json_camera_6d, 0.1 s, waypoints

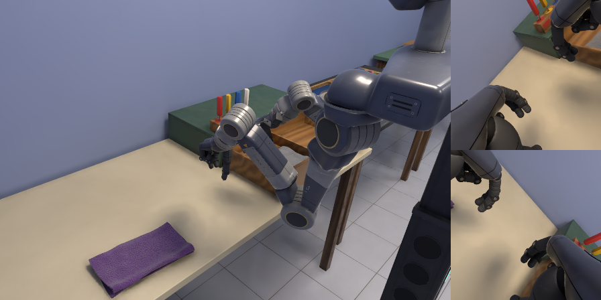R 98 3 1139, -4 87 49, -88 -26 39, 52, tips 15 14 124, 23 80 126, 6 80 125, -10 40 66, -21 39 60. L -19 57 1037, -5 87 49, 47 45 -76, 51, tips 15 -14 125, 24 -80 125, 6 -80 125, -10 -40 66, -21 -39 60. Base. Camera 1538, 4 -87 -49
{"right": {"position": [0.098, 0.003, 1.139], "rotation": [-0.468, 0.417, -0.779, -0.883, -0.262, 0.390], "gripper": 0.052, "thumb": [0.015, 0.014, 0.124], "index": [0.023, 0.080, 0.126], "middle": [0.006, 0.080, 0.125], "ring": [-0.010, 0.040, 0.066], "little": [-0.021, 0.039, 0.060]}, "left": {"position": [-0.019, 0.057, 1.037], "rotation": [0.882, -0.198, 0.429, 0.470, 0.454, -0.757], "gripper": 0.051, "thumb": [0.015, -0.014, 0.125], "index": [0.024, -0.080, 0.125], "middle": [0.006, -0.080, 0.125], "ring": [-0.010, -0.040, 0.066], "little": [-0.021, -0.039, 0.060]}, "base": [0.000, 0.000, 0.000]}

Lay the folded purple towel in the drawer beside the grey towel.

{"right": {"position": [0.092, 0.007, 1.131], "rotation": [-0.468, 0.410, -0.783, -0.883, -0.258, 0.393], "gripper": 0.052, "thumb": [0.015, 0.013, 0.124], "index": [0.024, 0.080, 0.126], "middle": [0.006, 0.080, 0.126], "ring": [-0.010, 0.040, 0.067], "little": [-0.021, 0.039, 0.060]}, "left": {"position": [-0.025, 0.060, 1.030], "rotation": [0.880, -0.195, 0.433, 0.473, 0.443, -0.762], "gripper": 0.051, "thumb": [0.015, -0.014, 0.125], "index": [0.024, -0.080, 0.125], "middle": [0.006, -0.080, 0.125], "ring": [-0.010, -0.041, 0.067], "little": [-0.021, -0.039, 0.060]}, "base": [0.000, -0.001, 0.000]}
